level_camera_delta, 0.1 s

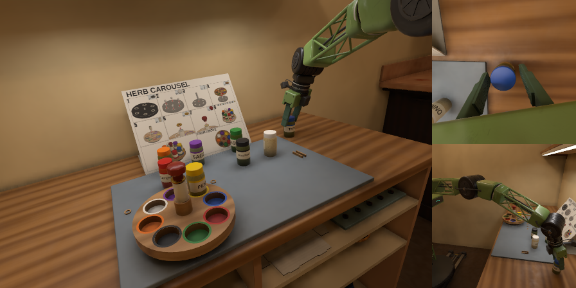R 262 313 888, -19 96 22, 76 0 65, 58. Base. Camera 372, -4 39 92, 99 11 0

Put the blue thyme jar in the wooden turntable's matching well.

R500506500500500500500 B500500500
